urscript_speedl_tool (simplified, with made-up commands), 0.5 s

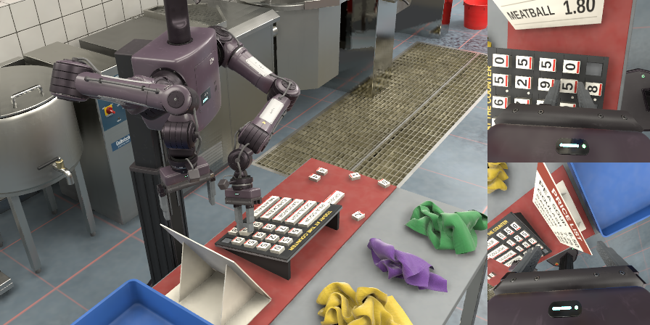R -183 827 1128, 0 100 0, -89 0 -45, 110. L -58 1076 1348, 2 89 -46, -75 32 58, 33. Base. Camera 1145, -3 53 85, 100 6 0

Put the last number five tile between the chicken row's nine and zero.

right: speedl(in_tool([0.000, 0.000, 0.000, 0.00, 0.00, 0.00]), a=5)
right: rq_move(0)
left: speedl(in_tool([-0.009, 0.002, 0.015, -0.07, -0.10, -0.01]), a=5)
left: rq_move(199)
set_base([0.000, 0.000, 0.000])
